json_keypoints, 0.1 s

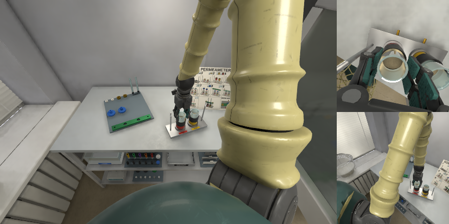R 483 -447 136, 0 0 -100, -31 -95 0, 50. Head -39 45. Camera 113 -51 706, 55 -44 -71, -63 -78 0
{"arm": {"points": [483.1, -447.4, 256.0, 494.1, -413.5, 136.2, 472.7, -480.3, 135.9]}, "head": [-0.677, 0.792]}

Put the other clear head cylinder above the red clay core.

{"arm": {"points": [483.0, -447.7, 250.7, 492.7, -418.7, 130.8, 474.2, -476.2, 130.6]}, "head": [-0.675, 0.791]}
